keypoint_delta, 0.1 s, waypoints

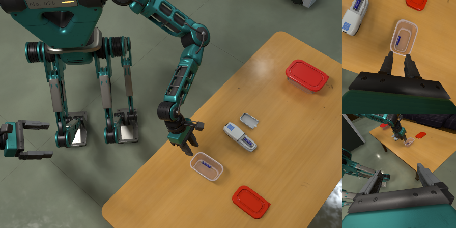R -402 1065 562, 84 49 23, 26 2 -97, 94. L 64 1265 631, 39 89 -21, -49 1 -87, 32. Camera 1367, -1 85 52, 100 1 0

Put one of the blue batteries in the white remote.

R500500500 L518521487509497500519488494
